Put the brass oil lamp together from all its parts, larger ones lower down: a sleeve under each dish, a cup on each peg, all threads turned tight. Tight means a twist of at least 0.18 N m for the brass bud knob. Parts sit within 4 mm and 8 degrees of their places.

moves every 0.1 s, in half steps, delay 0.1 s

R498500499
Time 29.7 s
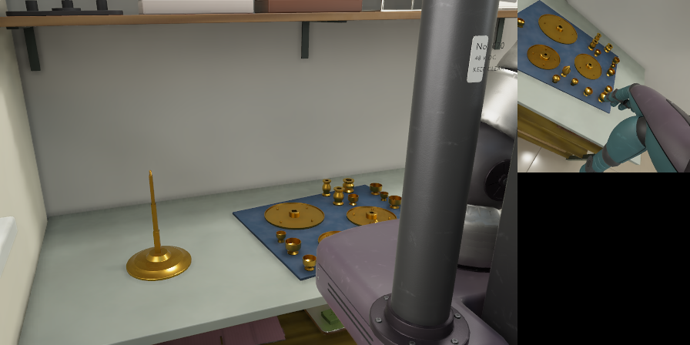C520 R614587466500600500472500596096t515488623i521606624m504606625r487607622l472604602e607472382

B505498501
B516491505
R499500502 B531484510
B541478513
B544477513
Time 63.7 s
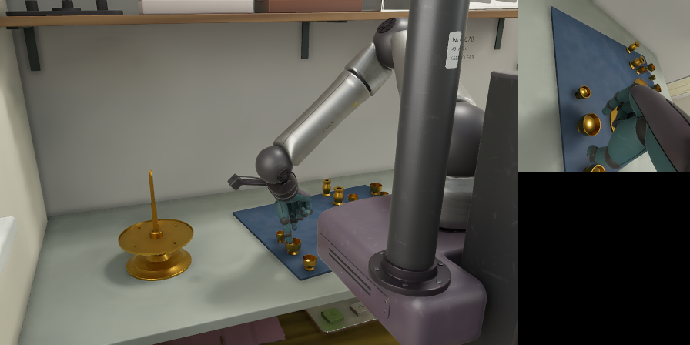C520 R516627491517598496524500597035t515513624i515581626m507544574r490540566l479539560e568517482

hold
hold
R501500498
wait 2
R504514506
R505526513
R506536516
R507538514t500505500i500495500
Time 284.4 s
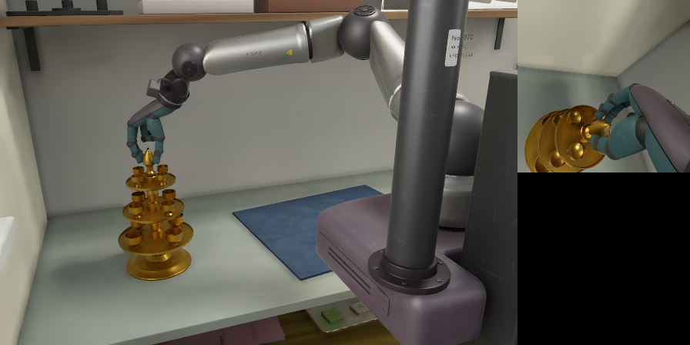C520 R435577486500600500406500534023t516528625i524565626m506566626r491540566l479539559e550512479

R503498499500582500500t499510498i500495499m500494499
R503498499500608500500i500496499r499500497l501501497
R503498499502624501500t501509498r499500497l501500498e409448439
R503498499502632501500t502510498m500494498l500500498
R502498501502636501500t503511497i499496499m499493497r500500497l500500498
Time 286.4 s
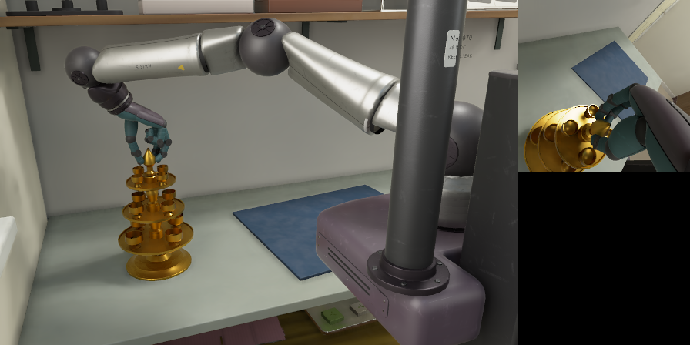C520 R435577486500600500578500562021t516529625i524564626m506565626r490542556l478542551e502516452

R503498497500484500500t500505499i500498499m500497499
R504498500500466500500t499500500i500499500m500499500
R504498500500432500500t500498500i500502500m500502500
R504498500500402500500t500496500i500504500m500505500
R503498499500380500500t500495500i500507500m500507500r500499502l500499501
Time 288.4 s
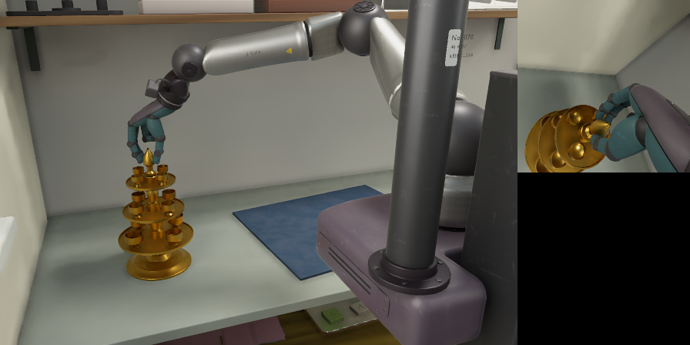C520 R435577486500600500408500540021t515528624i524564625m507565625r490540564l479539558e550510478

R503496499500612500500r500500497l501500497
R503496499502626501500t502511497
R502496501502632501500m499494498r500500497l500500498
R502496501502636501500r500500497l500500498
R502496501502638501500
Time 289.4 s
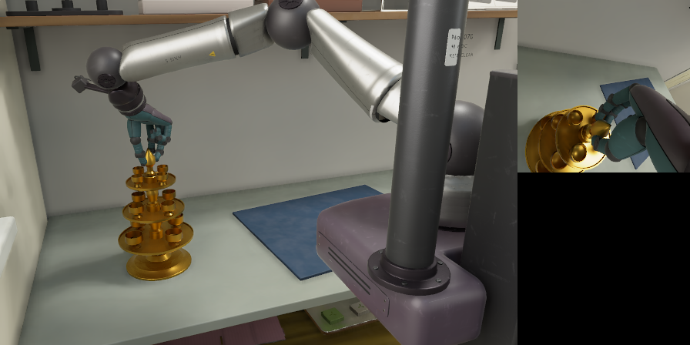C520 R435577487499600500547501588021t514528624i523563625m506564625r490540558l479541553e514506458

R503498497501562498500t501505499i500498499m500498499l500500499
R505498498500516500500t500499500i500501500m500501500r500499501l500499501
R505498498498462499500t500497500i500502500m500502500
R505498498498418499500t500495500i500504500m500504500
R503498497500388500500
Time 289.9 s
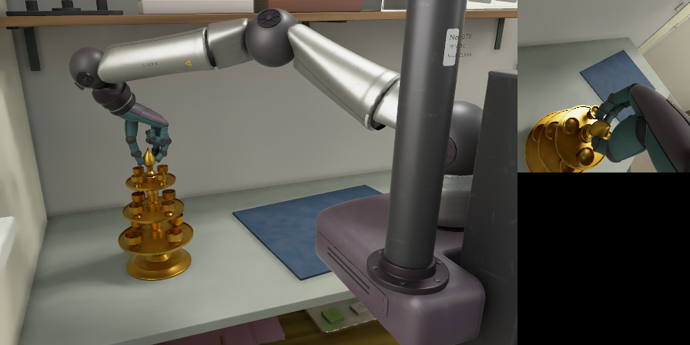C520 R435577487500600500566500575025t514526624i524565625m506566625r490540558l478540552e505513453

R503498497500372500500t500498500i500503500r500500501l501500501e606436548
R504498495500366500500t501500500i500502500r500500502l500500503
R504498495500364500500m500501500r500501505l500499503
R504496495500362500500i500501500
R504496495499362502500r500499503l500500502
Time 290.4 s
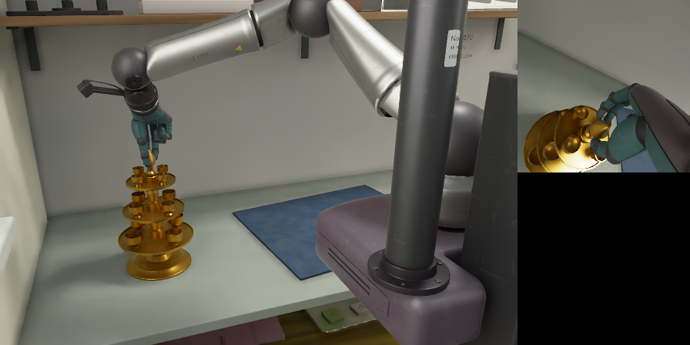C520 R435577487501600500498500600031t514523624i524569625m506569625r490540560l478540555e524501462

R504496495499364502500r500499503l501500502
R503496497499366502500t500501500i500499500m500499500r500500503l501500504
R503496499501380503500t500505500i500496500m500495500
R502496501500398504500
R501494503500426504500t500505500i500495500m500495500
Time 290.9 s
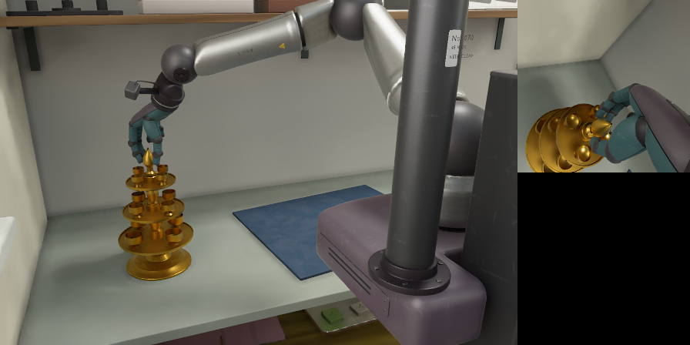C520 R436577486502600500417501555026t515526624i524567625m506568625r490540566l479539559e545503473

Rt500504500i500495500m500501500
R504496502499488502500t500499500i500495500
R504498500499518502500t500504499i500499499m500498499
R504500500500550500500t500509498i499498499m500495499r500500498l500500499
R503500499500580500500t500510498m500494499r500500497l500500497e452440455
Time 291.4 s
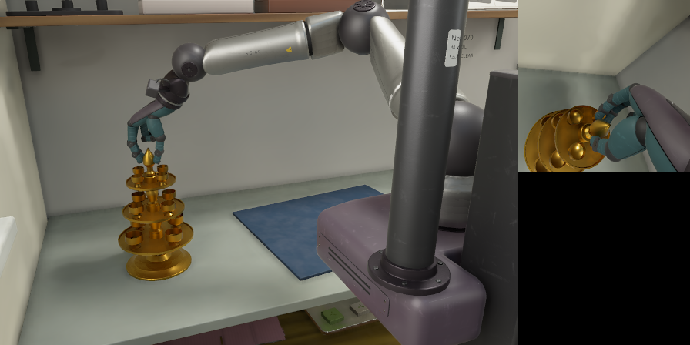C520 R435577486500600500408500539023t515527625i524564625m506566625r490540566l479539559e550510478

R503498499500606500500t500506498m500497499
R502498501500622500500t501506499i499496499m500496499r500500497
R502498501502632501500t501507498m500495498r500500497l501501498
R502496501502636501500t501509498i499495499l501501498
R503496499504638502500t501510498r500500497l501501498
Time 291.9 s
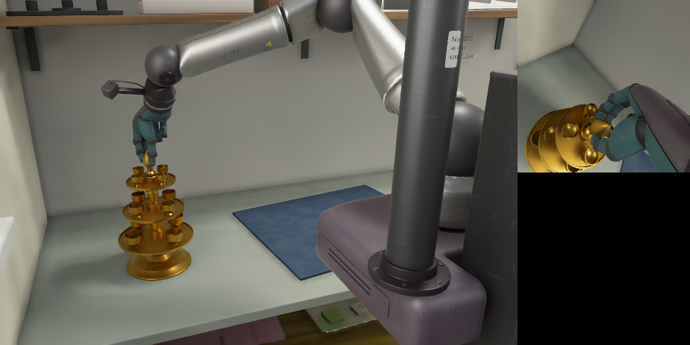C520 R435577486501600499455501589022t515528624i524564625m506565625r490540561l479540556e537499468

R504496500503638499500t501512497m500495499l500500498
R503498499503636499500r500501497l500500498
R503498499503636499500t502512497l500500498
R503498497503628499500l500501498
R503498497501610498500m500495498r499501498
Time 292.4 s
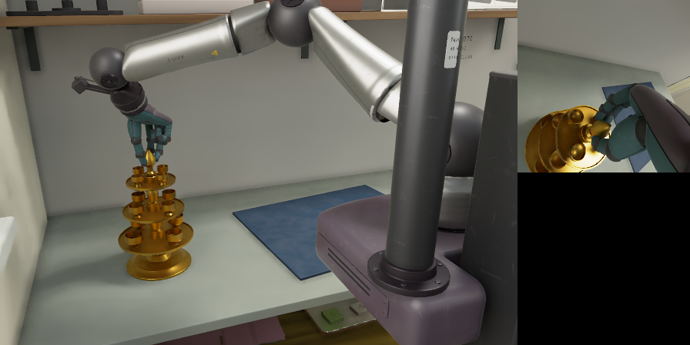C520 R435577487500600500542500591021t514528624i523563625m506564625r490541558l479540553e515504457

R504498495500584500500
hold
R505498498500526500500
hold
hold
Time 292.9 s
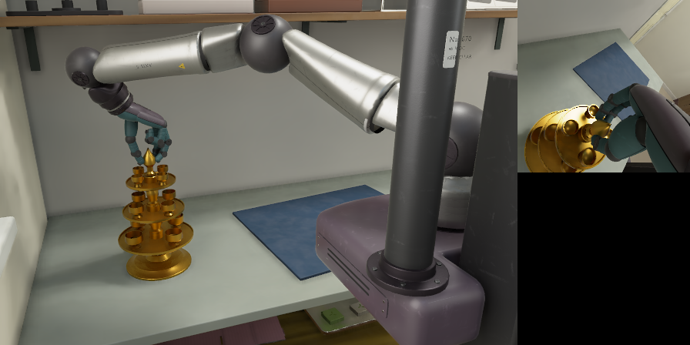C520 R435577487500600500578500563021t515528624i524564625m507565625r490542556l478541552e503515452

hold
hold
R503498497500484500500t501506499i500497499m500497499
R503498497500464500500t500501500i500499500m500499500
R503498499499430502500t500498500i500502500m500502500
R503498499499402502500t500496500i500504500m500504500
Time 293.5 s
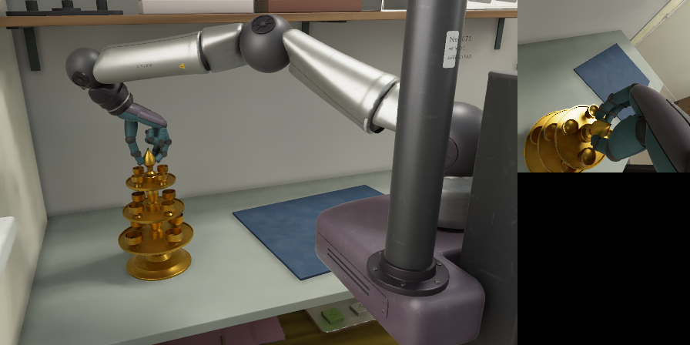C520 R435577487501600500576499565022t515528624i524564625m507565625r490542556l478541552e503514452

R503498499500380500500t499496500i500504500m500505500
R505498498500370500500m500503500e609434550
R504496495500364500500t500499500i500502500r500499504l500499502
R504498495500364500500l500498506
R504496495500364500500r500499507
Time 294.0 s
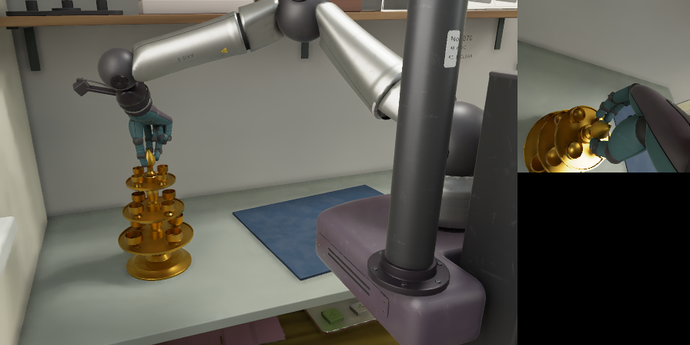C520 R435577487500600500519500598031t515523625i524569626m507570626r490542556l478541552e521501460

R504498495499364502500l500499503
R504496495499366502500r500500504l501500502
R503496497499368502500t500505500i500495500m500495500r500500503l501500503
R503494499500384504500t500506500i500494500
R503494503500404504500i500494500m500494500
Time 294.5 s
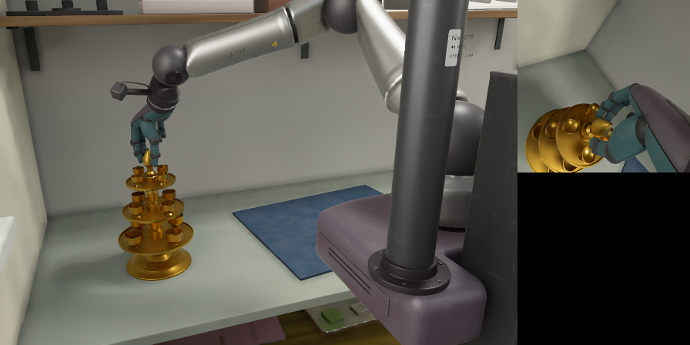C520 R436578486502600500428502570030t515524625i524569626m507569626r490541565l479539558e542500471

R501494503500436504500t500505500i500499500m500500499
Rt500502499i499498499m500498499
R503496499499498502500t500507498i499496499m500497499r500500499l500500499
R503498499499526502500t499509498i499495499m500495499r500500497l501500497
R503498499500560500500t499509498
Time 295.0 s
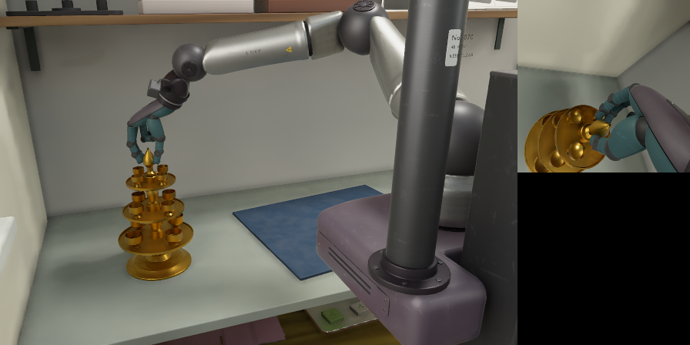C520 R435577486500600500406500534023t516527625i524565626m507566625r490541566l479539560e550510478

R503498499500588500500t500509498r500500497e444434449
R503498499500612500500r500500497l501500497
R503498499502626501500t502509498
R504498502502634501500t502510497i500495499m499494498r500500497
R504498502502636501500t502511497r500501497l500500498
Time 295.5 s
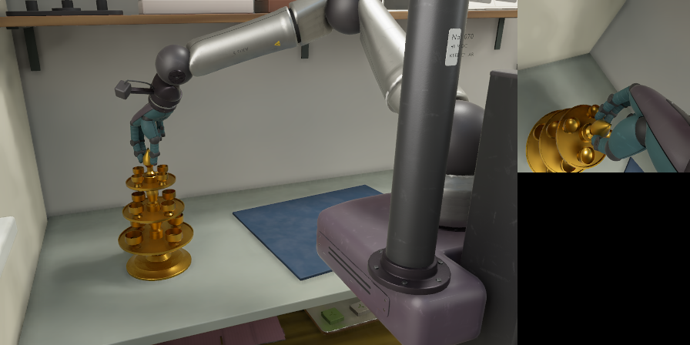C520 R435577486501600499437501578021t514528624i524564626m507566626r490540561l479539555e540499469

R504498502503638499500t502512497l500500498
R503498499503638499500r500501497l500500498
R503496499503638499500t503512497l500501498
R503498497501638498500r500501498
R503498497501624498500
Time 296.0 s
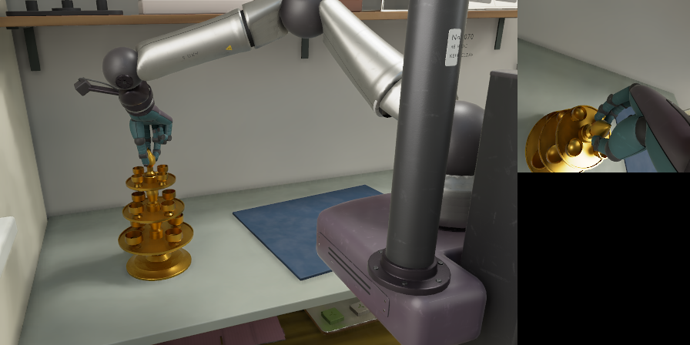C520 R435577487499600500522501598020t514528624i524562625m506564625r490541557l479540552e518502458

R504498495501604498500
R504498495501562498500t501505499i499498499m500498499
R503498497500516500500t500499500i500501500m500501500r500499500
R505498498498462499500t500497500i500502500m500502500
R505498498498418499500t500495500i500504500m500504500
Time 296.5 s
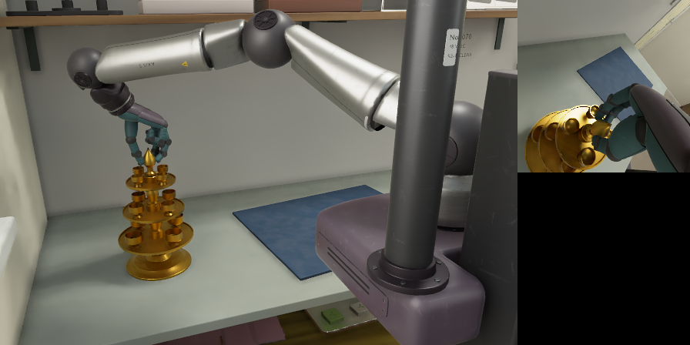C520 R435577487500600501573500568022t514528624i524564626m506566626r490542557l479540552e504513452

R505498498500386500500t500495500i500504500m500504500
R503498497500372500500
R504498495500366500500t501499500i500503500r500499502l500499503e615442548
R504498495500364500500t501501500r500499506
R504498495500364500500
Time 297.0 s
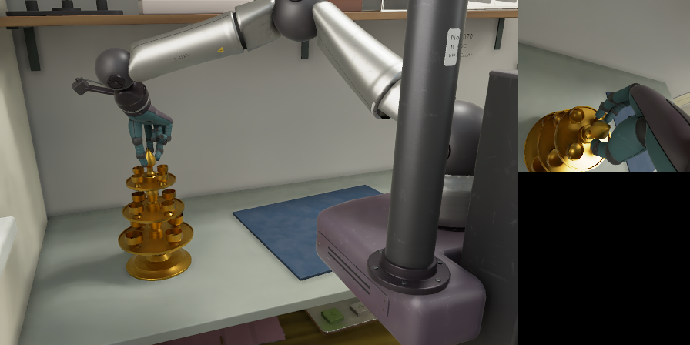C520 R435577487500600500516500599032t514522624i524568626m506570626r490541557l479540552e519501459

R504496495499362502500l500500505
R504496495499364502500r500500502
R503496497499366502500t501502500i499498500m501498500r500500504
R503496499501380503500t501505500i499494500m501494500l501500502
R501494503500398504500
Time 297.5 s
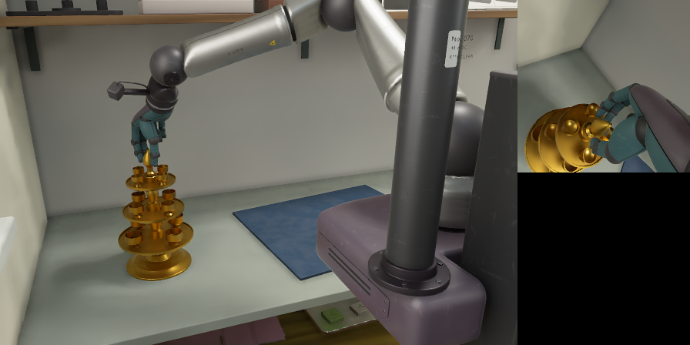C520 R435578486502600500439501579031t514523624i524570626m506570626r491540563l478539558e541499469

R501494503500426504500t500505500i500494500m500497500
Rt500501500i500499499m500500499
R504496500499488502500t500504499i500497499m500497499r500500499
R503498499499518502500t500509497i500496498m499495498r500500498l500500498
R503498499500550500500t500512497i499494499m499493498r500500497
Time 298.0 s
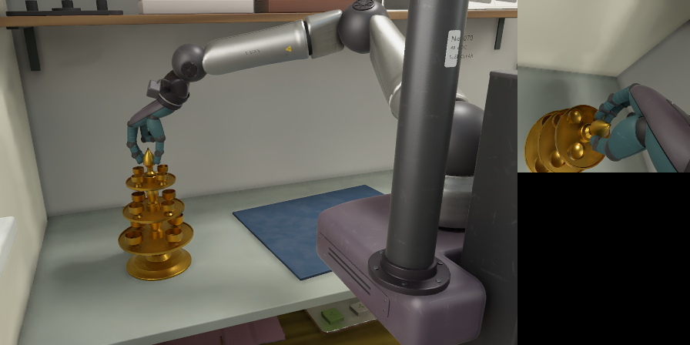C520 R435577486500600500406500534023t516527625i524565625m507566625r491540566l479539559e550509477

R503498499500580500500r500500497l501500497
R503498499500606500500t501511497r500500497e428434440
R503498499502622501500r500500497l501500498
R502498501502632501500r500500497l500500498
R502496501502636501500r499500497l500500498
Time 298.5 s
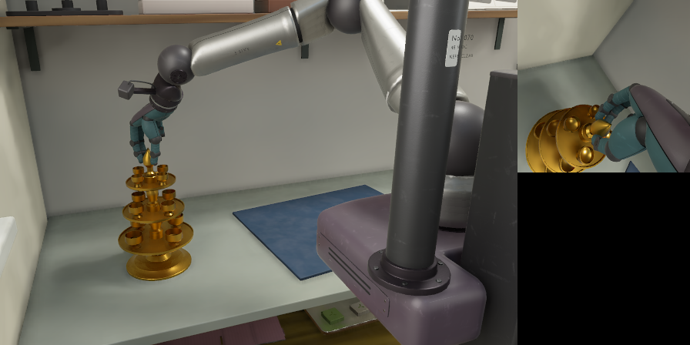C520 R435578486501600499433501575020t514529624i524564626m506565625r491540562l480539556e541499469

R504498502502638501500
R504498500503638499500t502511497r500501497l500501498
R504498500503638499500
R503496497501638498500
R503498497501628498500r499501499l500501498
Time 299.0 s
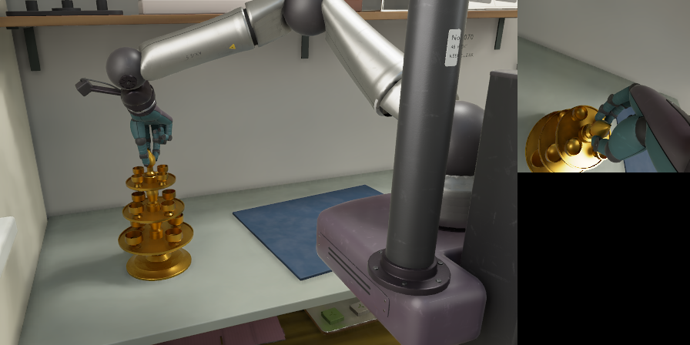C520 R435577487499600499517501599021t514527624i523563625m506564625r491540558l479540553e519501458

R504498495501610498500
R504498495501584498500
Rt503512497r500501499l500501499
R504498495498526499500
hold
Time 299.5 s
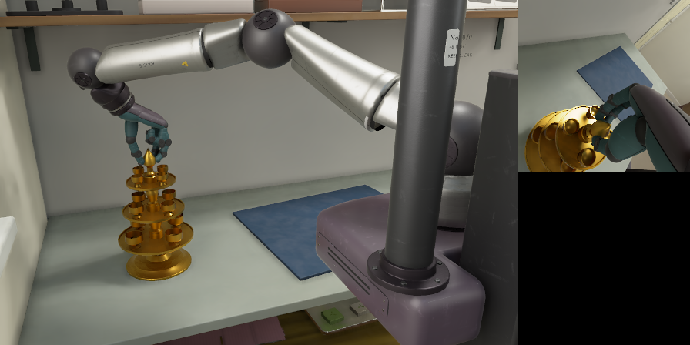C520 R435577487500600501575500566021t514528624i523563626m506564625r490541557l478541551e503514451

Rr500502499
R503498497
hold
R503498497500494500500t501506499i500497499m500497499r499500500
R503498497500478500500t500501500i500499500m500499500r500499500
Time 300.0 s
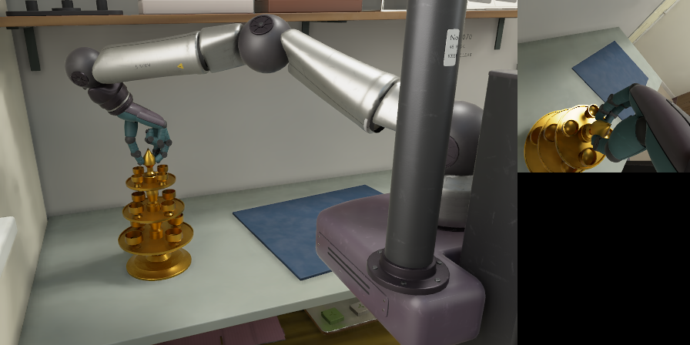C520 R435577487500600500578500562021t515528624i523564626m506564625r490543555l478542550e502515451

R503498499500452500500t500498500i500502500m500502500
R503498499500420500500t500496500i500504500m500504500
R503498499499392502500t499496500m500504500
R505496498499374502500
R505496498499368502500t500499500i500503500m500502500r500499502l500499502
